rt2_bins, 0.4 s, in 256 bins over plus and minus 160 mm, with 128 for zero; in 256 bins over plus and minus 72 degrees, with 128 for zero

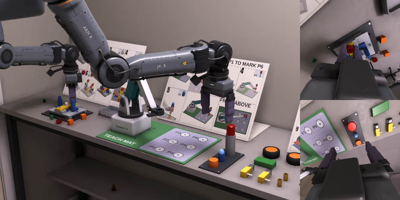R 538 -385 163, 0 0 -100, 0 -100 0, 94. L 420 359 56, 0 0 -100, -48 -88 0, 24. Base. Camera -559 -1399 732, 59 74 -33, 77 -63 -3

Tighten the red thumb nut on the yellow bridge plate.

0 128 128 128 128 128 128 0 128 128 128 128 128 42 215 128 128 128
